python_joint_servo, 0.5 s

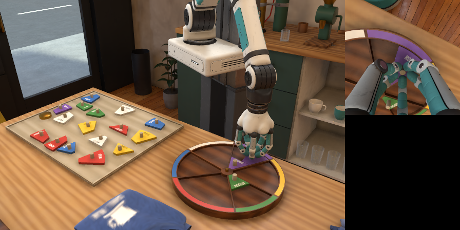R joints -75 44 96 0 40 -6, 204 550 52, 0 0 -100, 15 99 0, 17, tips 0 -16 147, 15 -5 147, 10 14 146, -10 13 147, -16 -5 146. Torso joints 758. Base. Camera 803 1179 637, -40 -79 -47, -88 47 -3
arm.servo_j([-1.313, 0.776, 1.667, 0.003, 0.693, -0.108])
arm.gripper.move(0.017)
arm.move_thumb(0.000, -0.016, 0.147)
arm.move_index(0.015, -0.005, 0.147)
arm.move_middle(0.010, 0.014, 0.146)
arm.move_ring(-0.010, 0.013, 0.147)
arm.move_little(-0.016, -0.005, 0.146)
torso.move(0.758)
base.move(0.000, 0.000, 0.000)

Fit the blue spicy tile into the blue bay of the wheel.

arm.servo_j([-1.215, 0.680, 1.744, 0.004, 0.717, -0.210])
arm.gripper.move(0.024)
arm.move_thumb(0.000, -0.020, 0.147)
arm.move_index(0.019, -0.006, 0.147)
arm.move_middle(0.012, 0.016, 0.146)
arm.move_ring(-0.012, 0.016, 0.147)
arm.move_little(-0.019, -0.006, 0.147)
